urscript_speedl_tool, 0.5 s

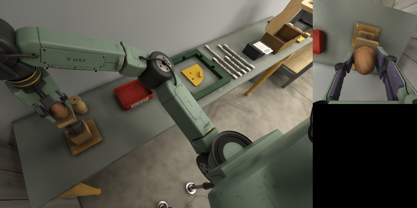R -278 438 237, 0 100 1, -68 0 -73, 47. Base. Camera 690, 7 85 53, 100 -8 0

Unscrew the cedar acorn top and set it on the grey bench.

speedl(in_tool([0.000, 0.000, -0.002, -0.01, -0.01, -1.37]), a=5)
rq_move(174)
set_base([0.000, 0.000, 0.000])
